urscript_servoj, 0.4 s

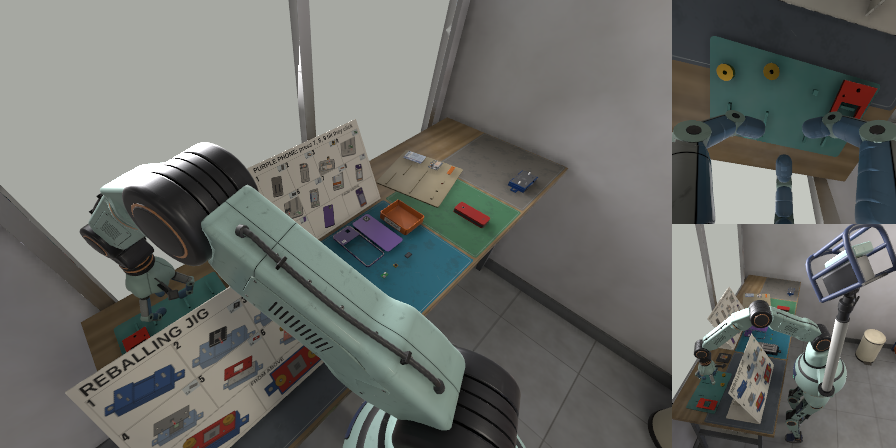R joints -18 50 75 -2 50 -52, 577 191 104, 0 -1 -100, 31 95 -1, 43, tips 0 -30 132, 25 14 132, -26 15 132. Torso joints 315. Base. Camera 27 155 768, 50 -47 -72, -69 -73 0
servoj([-0.3162, 0.8802, 1.3089, -0.0376, 0.8803, -0.9122])
rq_move(178)
set_thumb([0.000, -0.030, 0.132])
set_index([0.025, 0.014, 0.132])
set_middle([-0.026, 0.015, 0.132])
set_torso([0.315])
set_base([0.000, 0.000, 0.0000])

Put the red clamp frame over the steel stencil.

servoj([-0.4314, 1.0903, 0.9896, -0.0416, 0.9863, -1.0590])
set_thumb([0.000, -0.030, 0.133])
set_index([0.026, 0.015, 0.132])
